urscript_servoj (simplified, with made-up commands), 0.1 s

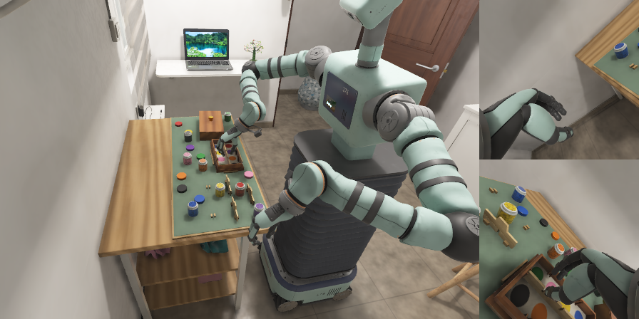R joints 62 53 -77 123 53 -94 118, 446 -127 69, 3 -1 -100, 100 3 3, 21, tips 13 22 105, 20 56 105, 5 56 105. L joints 18 75 -16 127 70 -88 85, 443 351 147, 0 0 -100, -98 -20 0, 21, tips 13 -23 105, 20 -56 106, 5 -56 105. Torso joints 251. Base. Camera 617 729 695, -20 -77 -60, -98 21 6
right: servoj([1.0881, 0.9211, -1.3477, 2.1450, 0.9289, -1.6401, 2.0601])
right: rq_move(189)
right: set_thumb([0.013, 0.022, 0.105])
right: set_index([0.020, 0.056, 0.105])
right: set_middle([0.005, 0.056, 0.105])
left: servoj([0.3121, 1.3166, -0.2771, 2.2100, 1.2196, -1.5366, 1.4893])
left: rq_move(188)
left: set_thumb([0.013, -0.023, 0.105])
left: set_index([0.020, -0.056, 0.106])
left: set_middle([0.005, -0.056, 0.105])
set_torso([0.251])
set_base([0.000, 0.000, 0.0000])

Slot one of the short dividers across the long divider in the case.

right: servoj([1.1474, 0.7732, -1.3580, 2.0633, 0.9964, -1.7322, 2.1342])
right: rq_move(187)
right: set_thumb([0.012, 0.022, 0.105])
right: set_middle([0.005, 0.057, 0.105])
left: servoj([0.3113, 1.3177, -0.2755, 2.2108, 1.2209, -1.5356, 1.4892])
left: rq_move(190)
left: set_thumb([0.013, -0.022, 0.104])
set_base([0.000, 0.000, -0.0004])
